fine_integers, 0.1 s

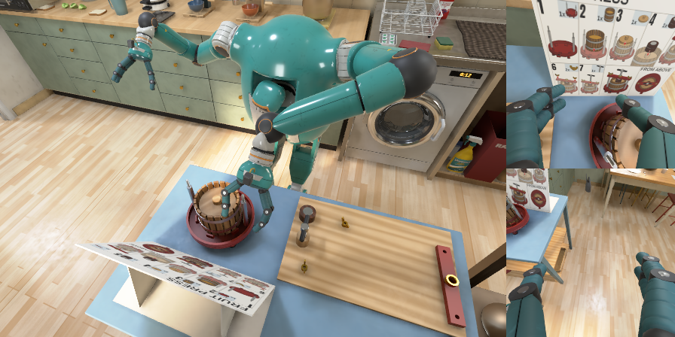R 286 -516 1064, 75 11 -65, 27 -95 16, 126, tips 0 -75 146, 12 74 147, -12 74 147. L 595 134 1002, 66 -2 -75, 7 -99 8, 74, tips 0 46 145, 12 -45 147, -12 -45 146. Base. Camera 893 357 1581, -58 -35 -73, -47 88 -5
28628,-51577,106396,27819,4975,13069,12610,0,-7487,14559,1151,7362,14675,-1152,7362,14675,59456,13397,100154,28872,1406,10790,7378,0,4600,14533,1151,-4487,14686,-1152,-4489,14647,0,0,0

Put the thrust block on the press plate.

28622,-51573,106401,27820,4972,13055,12610,0,-7487,14559,1151,7360,14675,-1151,7360,14675,60365,18011,99969,27995,2744,11867,7440,0,4630,14534,1152,-4524,14686,-1151,-4485,14639,-3,8,0
